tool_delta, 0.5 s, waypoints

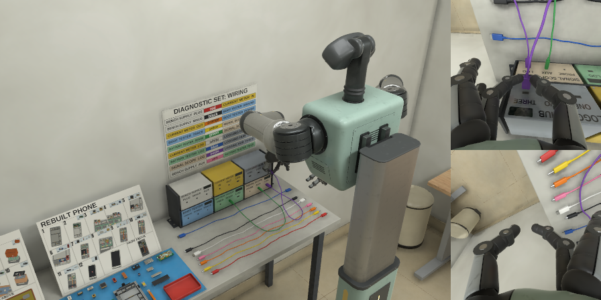R 461 1176 1701, -3 98 17, -98 0 -17, 18, tips 0 -19 145, 23 101 130, 0 17 146, -23 100 131. L 198 1160 1779, -5 98 20, -85 6 -52, 9, tips 0 15 144, 23 -78 145, 0 -11 146, -23 -78 145. Base. Camera 1299, -1 50 86, 100 3 0

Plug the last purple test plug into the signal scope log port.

R500500500500500500501t500500500i500501499m500500500r500503497 L490501502501499499492t500472485i500500500m500543467r500499500 B500500500
